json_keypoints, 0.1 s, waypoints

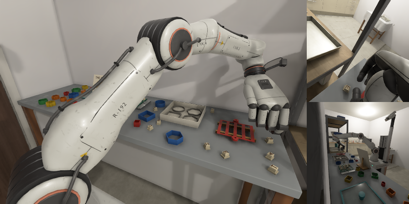R 572 -399 875, 5 -12 -99, -93 -37 0, 8, tips 24 45 154, 25 88 157, 9 62 105, -14 57 94, -30 55 85. Base. Camera -25 -268 1189, 81 44 -39, 47 -88 -2
{"arm": {"points": [566.1, -383.8, 994.1, 585.4, -393.4, 875.2, 559.2, -403.9, 875.1], "thumb": [24.3, 45.3, 154.5], "index": [24.8, 87.8, 157.2], "middle": [9.3, 61.9, 104.9], "ring": [-13.9, 57.0, 93.5], "little": [-30.5, 55.1, 84.5]}, "base": [0.0, 0.0, 0.000]}

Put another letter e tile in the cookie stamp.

{"arm": {"points": [568.3, -388.6, 988.6, 586.2, -399.1, 869.6, 559.4, -408.4, 869.8], "thumb": [24.3, 45.4, 154.5], "index": [24.7, 87.2, 157.0], "middle": [9.2, 62.2, 104.6], "ring": [-14.0, 58.0, 92.0], "little": [-29.9, 55.1, 84.4]}, "base": [-0.4, 0.1, 0.000]}
